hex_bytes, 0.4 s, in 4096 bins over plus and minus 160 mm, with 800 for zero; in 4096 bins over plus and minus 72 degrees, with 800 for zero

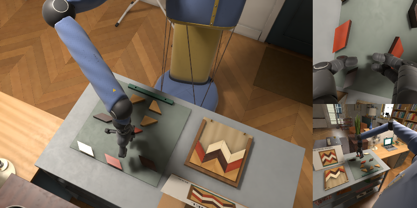R -122 1343 514, 0 100 -1, 18 1 98, 35, tips 0 -30 158, 15 28 160, -15 28 160. Camera 1411, 1 88 48, 100 -2 0

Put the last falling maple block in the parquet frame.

D5F6D77F98028048D5C4F800800800800800800800800800
